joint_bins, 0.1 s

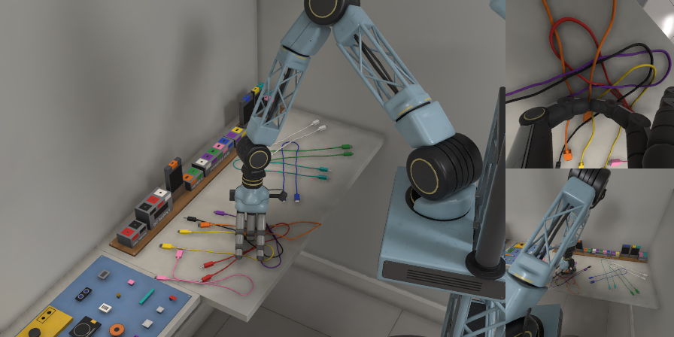R joints 40 53 33 122 -56 21 -68, 572 -68 826, 0 15 -99, -24 96 15, 0, tips 0 -13 158, 30 124 157, 0 8 161, -30 125 156. Torso joints 593. Base. Camera 116 1435 2290, 22 -76 -61, -96 -27 -2

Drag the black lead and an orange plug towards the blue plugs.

128 127 127 129 129 127 130 0 128 128 127 128 127 129 128 128 127 128 126 130 128 128 128 128
